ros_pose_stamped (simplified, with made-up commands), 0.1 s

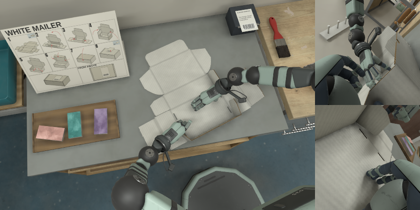R 524 -5 11, 2 4 -100, -3 100 4, 81, tips 14 -15 102, 17 86 105, 5 89 104, -11 90 102. L 455 133 70, 21 -55 -81, -29 75 -59, 32, tips 13 -9 91, 13 -70 91, 5 -37 62, -8 -34 55. Base. Camera 307 310 1006, 29 -12 -95, -40 -92 -1
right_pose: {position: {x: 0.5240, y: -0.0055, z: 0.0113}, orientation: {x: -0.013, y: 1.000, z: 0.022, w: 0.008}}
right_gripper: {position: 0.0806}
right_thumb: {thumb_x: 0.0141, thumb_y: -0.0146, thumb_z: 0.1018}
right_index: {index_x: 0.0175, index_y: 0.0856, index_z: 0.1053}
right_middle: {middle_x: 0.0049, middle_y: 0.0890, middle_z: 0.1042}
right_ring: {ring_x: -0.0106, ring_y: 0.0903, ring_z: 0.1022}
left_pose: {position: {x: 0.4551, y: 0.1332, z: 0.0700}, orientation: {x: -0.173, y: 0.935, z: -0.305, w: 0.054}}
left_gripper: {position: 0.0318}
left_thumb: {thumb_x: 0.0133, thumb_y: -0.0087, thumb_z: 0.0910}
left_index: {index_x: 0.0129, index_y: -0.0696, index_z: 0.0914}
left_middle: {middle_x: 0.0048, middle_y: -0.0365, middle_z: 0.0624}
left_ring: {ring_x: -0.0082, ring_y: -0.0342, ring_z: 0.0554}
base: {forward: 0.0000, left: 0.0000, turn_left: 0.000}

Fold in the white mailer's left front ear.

right_pose: {position: {x: 0.5227, y: -0.0088, z: -0.0041}, orientation: {x: -0.011, y: 1.000, z: 0.012, w: 0.001}}
right_gripper: {position: 0.0745}
right_thumb: {thumb_x: 0.0131, thumb_y: -0.0093, thumb_z: 0.1039}
right_index: {index_x: 0.0176, index_y: 0.0878, index_z: 0.1046}
right_middle: {middle_x: 0.0037, middle_y: 0.0883, middle_z: 0.1051}
right_ring: {ring_x: -0.0107, ring_y: 0.0900, ring_z: 0.1025}
left_pose: {position: {x: 0.4606, y: 0.1113, z: 0.0703}, orientation: {x: -0.103, y: 0.945, z: -0.308, w: 0.030}}
left_gripper: {position: 0.0316}
left_thumb: {thumb_x: 0.0128, thumb_y: -0.0084, thumb_z: 0.0914}
left_index: {index_x: 0.0129, index_y: -0.0697, index_z: 0.0913}
left_ring: {ring_x: -0.0082, ring_y: -0.0340, ring_z: 0.0550}
